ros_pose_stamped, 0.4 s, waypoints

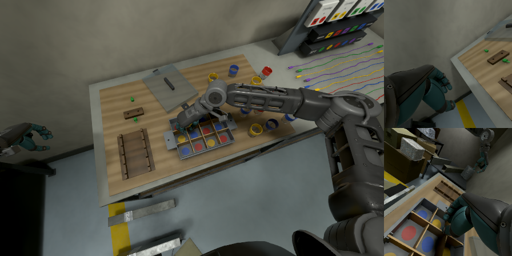R 460 -87 112, 1 3 -100, 1 100 3, 13, tips 14 33 125, 23 61 125, 7 61 125, -10 41 66. L 546 420 200, 0 0 -100, -100 1 0, 27, tips 15 -26 124, 23 -68 125, 6 -68 125, -10 -40 66. Base. Camera 216 -20 697, 38 -14 -91, -33 -94 0
right_pose: {position: {x: 0.4598, y: -0.0875, z: 0.1120}, orientation: {x: 0.007, y: 1.000, z: 0.015, w: 0.004}}
right_gripper: {position: 0.0135}
right_thumb: {thumb_x: 0.0145, thumb_y: 0.0329, thumb_z: 0.1246}
right_index: {index_x: 0.0232, index_y: 0.0613, index_z: 0.1254}
right_middle: {middle_x: 0.0067, middle_y: 0.0615, middle_z: 0.1251}
right_ring: {ring_x: -0.0100, ring_y: 0.0405, ring_z: 0.0657}
left_pose: {position: {x: 0.5465, y: 0.4199, z: 0.2003}, orientation: {x: 0.704, y: -0.710, z: -0.001, w: 0.001}}
left_gripper: {position: 0.0272}
left_thumb: {thumb_x: 0.0147, thumb_y: -0.0257, thumb_z: 0.1242}
left_index: {index_x: 0.0234, index_y: -0.0677, index_z: 0.1250}
left_middle: {middle_x: 0.0062, middle_y: -0.0681, middle_z: 0.1251}
left_ring: {ring_x: -0.0101, ring_y: -0.0401, ring_z: 0.0659}
base: {forward: 0.0000, left: 0.0000, turn_left: 0.000}

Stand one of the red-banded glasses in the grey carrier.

right_pose: {position: {x: 0.4595, y: -0.0883, z: 0.1122}, orientation: {x: 0.007, y: 1.000, z: 0.015, w: 0.003}}
right_gripper: {position: 0.0141}
right_thumb: {thumb_x: 0.0145, thumb_y: 0.0328, thumb_z: 0.1246}
right_index: {index_x: 0.0231, index_y: 0.0617, index_z: 0.1255}
right_middle: {middle_x: 0.0067, middle_y: 0.0620, middle_z: 0.1252}
right_ring: {ring_x: -0.0099, ring_y: 0.0406, ring_z: 0.0652}
left_pose: {position: {x: 0.5458, y: 0.4199, z: 0.1998}, orientation: {x: 0.704, y: -0.710, z: -0.003, w: -0.004}}
left_gripper: {position: 0.0275}
left_thumb: {thumb_x: 0.0148, thumb_y: -0.0254, thumb_z: 0.1243}
left_ring: {ring_x: -0.0102, ring_y: -0.0401, ring_z: 0.0660}
base: {forward: 0.0000, left: -0.0077, turn_left: 0.000}
